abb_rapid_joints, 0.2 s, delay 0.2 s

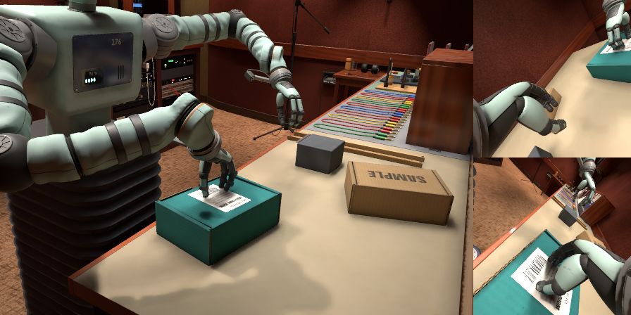R joints 54 40 -43 99 104 -83 1, 464 -57 911, -7 1 -100, 19 98 0, 40, tips 12 13 105, 18 65 105, 3 65 105. L joints 55 94 -60 121 82 -29 36, 481 272 983, 14 -21 -97, -88 43 -22, 26, tips 13 -20 105, 18 -59 105, 3 -58 106. Torso joints 254. Base. Camera 872 -694 1278, -46 81 -36, 86 50 4
T_ROB_R: MoveAbsJ [54.1,40.1,-43.2,99.4,104.1,-83.4,1.2], vmax, fine, tool0;
T_ROB_R: g_MoveTo 39.7;
T_ROB_R: Set_thumb [12.4,12.8,104.6];
T_ROB_R: Set_index [17.8,64.9,105.0];
T_ROB_R: Set_middle [3.4,65.4,105.2];
T_ROB_L: MoveAbsJ [55.1,93.6,-59.9,121.0,81.6,-29.1,36.3], vmax, fine, tool0;
T_ROB_L: g_MoveTo 26.4;
T_ROB_L: Set_thumb [12.7,-19.6,104.5];
T_ROB_L: Set_index [17.9,-58.8,105.0];
T_ROB_L: Set_middle [3.3,-58.5,105.6];
Set_torso [254.1];
Set_base [0.0,0.0,0.0];

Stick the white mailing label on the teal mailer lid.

T_ROB_R: MoveAbsJ [52.1,41.3,-44.3,105.4,101.5,-82.3,5.3], vmax, fine, tool0;
T_ROB_R: g_MoveTo 40.0;
T_ROB_R: Set_thumb [12.2,12.8,104.5];
T_ROB_R: Set_index [17.8,65.0,105.0];
T_ROB_R: Set_middle [3.4,65.8,105.3];
T_ROB_L: MoveAbsJ [55.2,93.5,-59.9,121.0,81.7,-29.5,36.5], vmax, fine, tool0;
T_ROB_L: g_MoveTo 26.5;
T_ROB_L: Set_thumb [12.6,-19.1,104.5];
T_ROB_L: Set_index [17.9,-58.3,105.5];
Set_base [0.1,0.2,0.0];
